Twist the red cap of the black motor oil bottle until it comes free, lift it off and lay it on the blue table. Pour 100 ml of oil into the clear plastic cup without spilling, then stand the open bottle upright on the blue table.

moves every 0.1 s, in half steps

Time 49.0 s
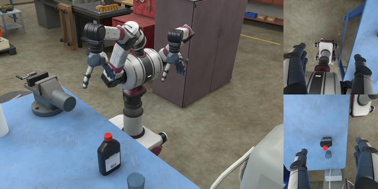C530 R449637519500600500573500568126t500425645i523574647m500574647r477574647e477608587 L544659580500600500427500432126t500576645i523426647m500426647r477426647e571619653

hold
R499494501 L499494501
R496480504499500499500e500488500 L496478504499500499500e499490501
R494462506e500474500 L496460504e496478501
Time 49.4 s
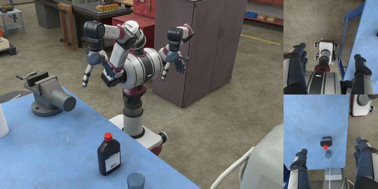C530 R449634519500600500573500568126t500425645i523574647m500574647r477574647e477607587 L544655580500600499427500432126t500576645i523426647m500426647r477426647e571619653

R494448506e496464499 L496448504e492468500
R497444503e491464494 L497446503e489468497
R503452497e491466494 L503452497e489468497
R504458496e493466496 L504458496e489470497
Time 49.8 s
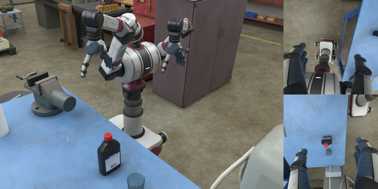C530 R448622520500600500573500568126t500425645i523574647m500574647r477574647e475600586 L544644581500600499427500432126t500576645i523426647m500426647r477426647e568612653

R503462497e496466496 L501462499e493470499
R501462499e497466497 L501462499e494468497
R503464497e499466496 L503464497e496468496
R504466496e503468494 L503468497501500501500e499470496
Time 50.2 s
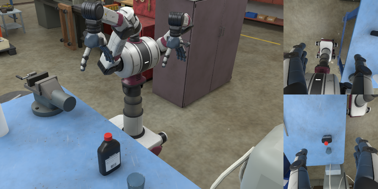C530 R449614519500600500573500568126t500425645i523574647m500574647r477574647e475592586 L544636580500600499427500432126t500576645i523426647m500426647r477426647e567605652

R503474497501500501500e508468497 L503476497e506472497
R503488497e510482496 Le508484497
hold
hold
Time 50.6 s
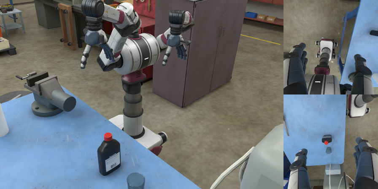C530 R449612519500600500573500568126t500425645i523574647m500574647r477574647e476588585 L544634580500600500427500432126t500576645i523426647m500426647r477426647e568601652

hold
hold
hold
Re490490510
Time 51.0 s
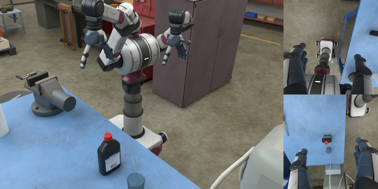C530 R449612519500600500573500568126t500425645i523574647m500574647r477574647e476588585 L544634580500600500427500432126t500576645i523426647m500426647r477426647e568601652

Re479482519
R499500501e472478520
Rt500501500i500499500m500499500r500499500e469478520 L500498500t500499500i500501500m500501500r500501500
R503502486494500497500t500509500i500491500m500491500r500491500 L508506494497500500500t500491500i500509500m500509500r500509500
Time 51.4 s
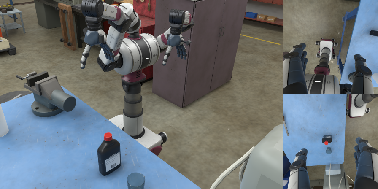C530 R449612519500600500573500568126t500425645i523573647m500573647r477573647e471584589 L545634580500600500427500432126t500575645i523427647m500427647r477427647e568601652

R511510463486502494500t500512500i500488500m500488500r500488500 L521520487493500499500t500488500i500512500m500512500r500512500
R521516436477504489500t500511499i500489499m500489499r500489499 L535536478489500497500t500489500i500511500m500511500r500511500
R528518415469506480500t500508499i500490499m500490499r500490499 L544546473484502496500t500491500i500511500m500511500r500511500
R535514396462510473500t500507500i500489500m500489500r500489500 L549554470480502495500t500493500i500509500m500509500r500509500
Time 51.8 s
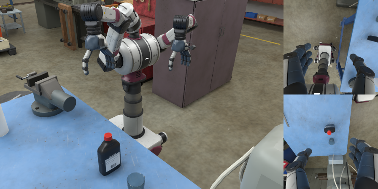C530 R454615503510598482576504565102t500438645i523558646m500558646r477558646e469585586 L552642575502600490426495433102t500562646i523442647m500442647r477442647e573604653

R543508385457516466500t500506500i500488500m500488500r500488500 L552560467476504493500t500494500i500504500m500504500r500504500
R550498381454522461500t500507500i500487500m500487500r500487500 L556564466472506495500t500494500i500503500m500503500r500503500
R551488379454526455500t500507500i500490500m500490500r500490500 L555566464470508496500t500500501i500502500m500502500r500502500
R549476382456532448500t500508499i500495500m500495500r500495500 L551568463465510496500t500487501i500510500m500510500r500510500
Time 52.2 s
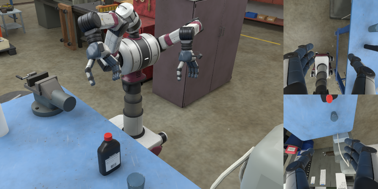C530 R464614477530581450586499550081t500445645i523544647m500544647r477544647e467587581 L564656566505595470423484439094t500558646i523446647m500446647r477446647e585609658

R539466387457536441500t500509499i500497500m500497500r500497500 L548570460460512495500t500497499i500501500m500501500r500501500
R529460397461538437500t500510500e484502487 L541566461456514496500t500489499i500505500m500505500r500505500
R516454407467540434500t500503500i500496500m500496500r500496500 L532560464452518498500t500503499i500496500m500496500r500496500
R502454418473542434500t500514499i500490499m500490499r500490499 L520550469450520496500
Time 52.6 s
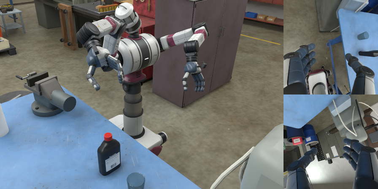C530 R470604455541548423590468528070t500453645i523541646m500541646r477541646e465589577 L572669558502581441416469456084t500551646i523449647m500449647r477449647e598619665

R489458425478544434500t500499500i500499500m500499500r500499500 L510540473450520496500
R475466434482544432500t500514499i500496500m500496500r500496500 L501530476450520499500t500502499
R466472441485544432500t500498500i500505500m500505500r500505500 L493524479452522500500
R456480451490544431500i500504500m500504500r500504500 L487518485452524500500e540578525
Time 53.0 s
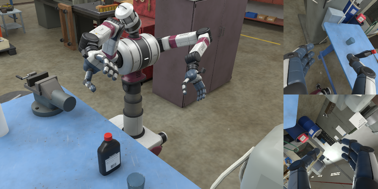C530 R464597441530521407571430508061t500460645i523539646m500539646r477539646e463591574 L571675552491556417411459482090t500554645i523447647m500447647r477447647e606629672

R449492458492546431500 L484514487452524498500e540602522
R442504465497546432500 L482510490452524498500
R439518471499546432500 L479510493452524498500
R436530479502546432500 L475516497452526495500
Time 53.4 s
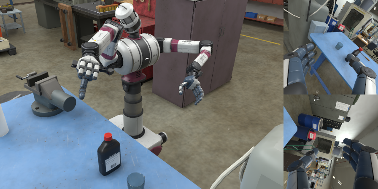C530 R451599434505509401527404492067t500457645i523542646m500542646r477542646e462593571 L566677550476526406409460513090t500554645i523447647m500447647r477447647e613652676

R435544486507546433500 L475526500455526492500
R441556495509546433500 L473540504456528490500
R445568502512546433500 L466558509459530488500
R453580513515544436500 L465574513465528488500
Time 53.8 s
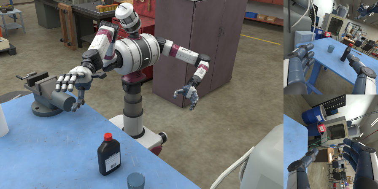C530 R438612434479520404474404485068t500456645i523542646m500542646r477542646e457593569 L559686552457501410412475542090t500554645i523447647m500447647r477447647e612680679

R462590522519544438500 L463582514472526486500
R473596530524546439500 L465586516480524486500
R482602538526546439500 L466586517486522489500
R496606547529546442500 L466586520491522489500
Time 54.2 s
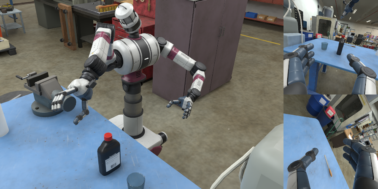C530 R432633442465548420430429488068t500456645i523542646m500542646r477542646e453594567 L551704556442494419420490559090t500554645i523447647m500447647r477447647e606696680

R510608558532546442500 L466584523494520489500
R525604566536544443500e477506489 L468582524497518489500
R535598573539542446500e474508489 L468582527499518490500
R545588580542540452500e477510489 L469572526500518492500
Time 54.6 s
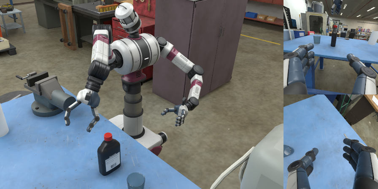C530 R438656457469580448406465502068t500456645i523542646m500542646r477542646e450595566 L544722562431496428428498570090t500554645i523447647m500447647r477447647e602702679

R556580586545538454500 L475562523501516493500
R563574587545534457500 L483546517501510493500
R564572586545530460500 L486534514501508496500
R559570577541524467500 L492520509
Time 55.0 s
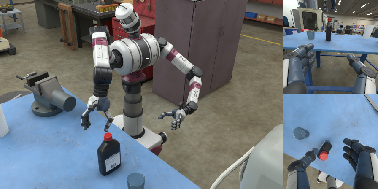C530 R452672476488598481402492519068t500456645i523542646m500542646r477542646e447597564 L540731566425499434434500575090t500554645i523447647m500447647r477447647e600704678

R550564566535518473500 L497508503501502499500
R539556549527512481500
R524544532517508489500
R511530517510504493500
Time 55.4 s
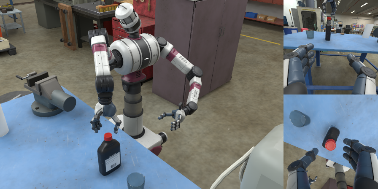C530 R460683486499600498404500526068t500456645i523542646m500542646r477542646e446600561 L540731566425500434434500575090t500554645i523447647m500447647r477447647e600704677

R504514507
R500504500
hold
hold
hold
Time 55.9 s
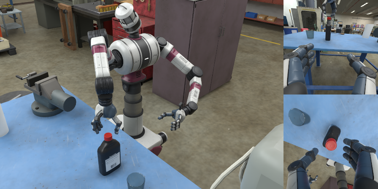C530 R461684486500600499404500527068t500456645i523542646m500542646r477542646e445601560 L540731566425500434434500575090t500554645i523447647m500447647r477447647e600704677

R499512501t500505500i500495500m500495500r500495500
R497524503
R497532503t500505500i500495500m500495500r500495500e494508492
R499534501t500505500i500495500m500495500r500495500e494512489
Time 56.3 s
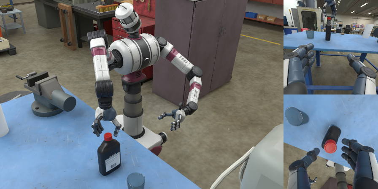C530 R460689486500600499404500527059t500461645i523537646m500537646r477537646e445602559 L540731566425500434434500575090t500554645i523447647m500447647r477447647e600704677

R500530500t500505500i500496500m500496500r500495500
R500524500i500498500m500498500r500498500
R500512500500500500500t500515497i500492499m500492499r500493499 L500500500
Rt500505499i500497500m500497500r500497500
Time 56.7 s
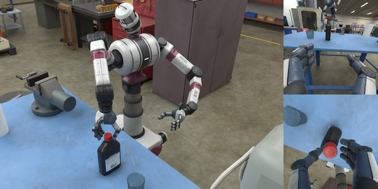C530 R460694486500600500404500527044t500469644i523531646m500531646r477532646e445603558 L540731566425500434434500575090t500554645i523447647m500447647r477447647e600704677

Rt500514497i500492499m500492499r500492499
Rt500498502i500496501m500496501r500496501
Ri500496501m500496501r500496501
Ri500496501m500496501r500496501
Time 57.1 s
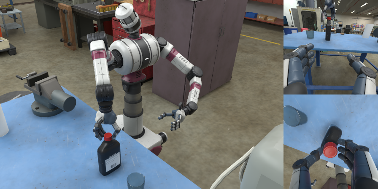C530 R460693486500600500404500527039t500470645i523527647m500527647r477527647e445603558 L540731566425500434434500575090t500554645i523447647m500447647r477447647e600704677

Rt500497500i500495500m500495500r500495500
Ri500494500m500494500r500494500
Ri500494500m500498500r500495500
Ri500495500m500500499r500495500
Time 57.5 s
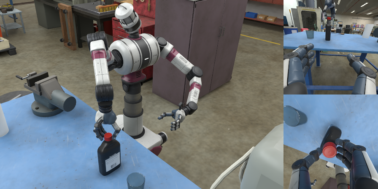C530 R460694486500600500404500527038t500468645i523521647m500523647r477521647e445603558 L540731566425500434434500575090t500554645i523447647m500447647r477447647e600704677

Ri500495500r500495500
Ri500495500r500495500
Ri500495500r500495500
Ri500494500m500500501r500495500
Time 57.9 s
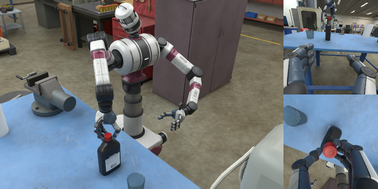C530 R460694486500600500404500527040t500468645i523515647m500525646r477515647e445603558 L540731566425500434434500575090t500554645i523447647m500447647r477447647e600704677

Ri500494500m500501500r500494500
Ri500494500r500494500
Ri500494500r500494500
Ri500494499r500500499
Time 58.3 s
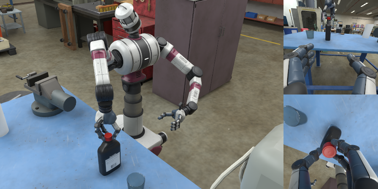C530 R460693486500600500404500527040t500467645i523509647m500526646r477509647e445603558 L540731566425500434434500575090t500554645i523447647m500447647r477447647e600704677

Rt500507499i500496498m500497499r500496498
Rt500517496i500492496m500491498r500492496
Rt500525492i500488494m500487497r500487495
Ri500488494r500487494
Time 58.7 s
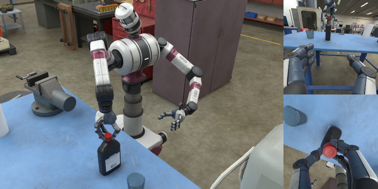C530 R460694486500600500404500527034t500472644i523507646m500523646r477509646e445603558 L540731566425500434434500575090t500554645i523447647m500447647r477447647e600704677

Rt500523492i500487494m500487497r500485494
Ri500488495
Rr500485494
Rm500487496
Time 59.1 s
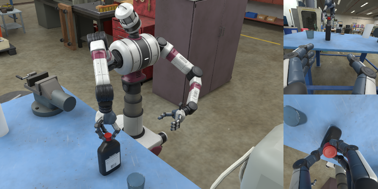C530 R460694486500600500404500527033t500472644i523506646m500523646r477508647e445603558 L540731566425500434434500575090t500554645i523447647m500447647r477447647e600704677

R503492500
R503480503
R510468510t500524492m500486496r500484493
R521462524t500527490i500487494m500484495r500482492
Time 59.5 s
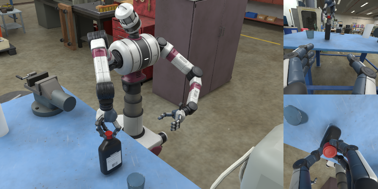C530 R461690488500600500404500527033t500472644i523506646m500523646r477508647e445602559 L540732566425500434434500575090t500554645i523447647m500447647r477447647e600704677

R536464541t500530487i500485493m500482494r500481490
R549474553t500532486i500485492r500480489
R559484563e522464538
R566490573e526466539
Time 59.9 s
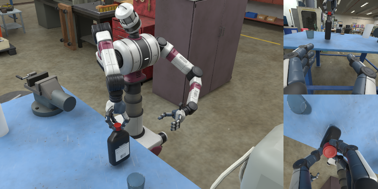C530 R473686499500600499404500527033t500472644i523505646m500522646r477508647e449594567 L540731566425500434434500575090t500554645i523447647m500447647r477447647e600704677

R570492577e533466544
R571492579e536470544
R573492577e536474544
R570492577e537478545
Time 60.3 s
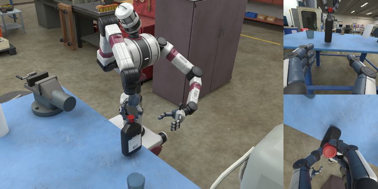C530 R488686516500600499404500527033t500472644i523505646m500522646r477508647e457588577 L540732566425500434434500575090t500554645i523447647m500447647r477447647e600704677

R569492576e537480545
R570492577i500486493m500481493e537482545
R570492574e536486544
R567492572e534488542
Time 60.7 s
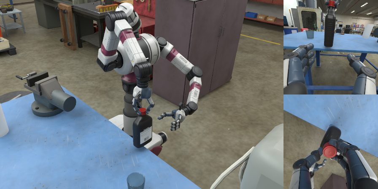C530 R503686531500600499404500527033t500472644i523505646m500522646r477508647e466584587 L540732566425500434434500575090t500554645i523447647m500447647r477447647e600704677

R560492567e530492538
R551492559
R543494548
R534494536
